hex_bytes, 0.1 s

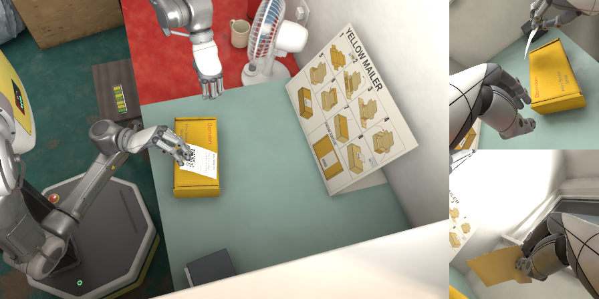R -68 867 430, 84 34 -43, 40 -91 6, 0, tips 18 45 133, 24 56 135, 9 55 135, -12 48 129. L -24 890 659, 0 100 0, -38 0 92, 25, tips 15 -30 134, 25 -71 136, 7 -71 135, -11 -72 131. Base. Camera 1823, 3 89 46, 100 -4 0

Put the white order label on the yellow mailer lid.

8C07C17D68007F5805FFF80080C7ED800800800800800800800800800800800800800800800C27800800800800800800800800800800800800800800800
